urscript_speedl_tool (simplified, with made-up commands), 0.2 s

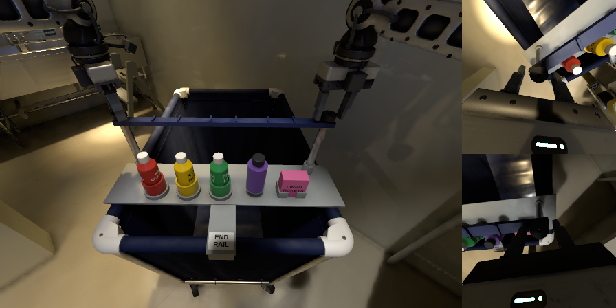R 250 237 414, 0 100 0, 99 0 11, 54. L -290 233 422, 0 100 0, 64 0 -77, 54. Base. Head 0 42. Camera 487, 0 67 74, 100 0 0

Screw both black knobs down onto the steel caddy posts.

right: speedl(in_tool([-0.001, -0.001, 0.003, -0.01, 0.01, -0.73]), a=5)
right: rq_move(223)
left: speedl(in_tool([0.000, 0.000, 0.000, 0.00, 0.00, -0.75]), a=5)
left: rq_move(222)
set_base([0.000, 0.000, 0.00])
set_head([0.00, 0.00])
